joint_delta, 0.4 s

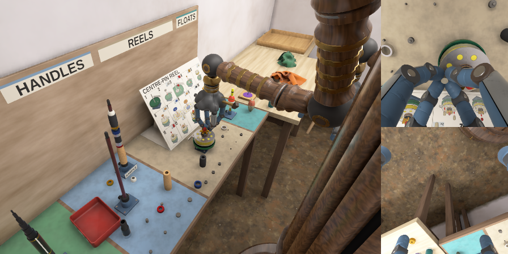R joints 37 27 -88 104 28 -104 -32, 505 7 185, 0 0 -100, 0 100 0, 195, tips 0 -110 179, 109 0 179, 0 109 179, -109 0 179. L joints -53 28 114 106 -25 -94 -36, 416 480 104, 0 0 -100, -87 -50 0, 9, tips 0 15 178, 14 0 179, 0 -14 179, -14 0 179. Torso joints 566. Base. Camera -391 301 764, 74 24 -63, 31 -95 0

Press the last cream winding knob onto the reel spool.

L501501496510498490498506t500503500i502500500m500497501r497500500 B500500500
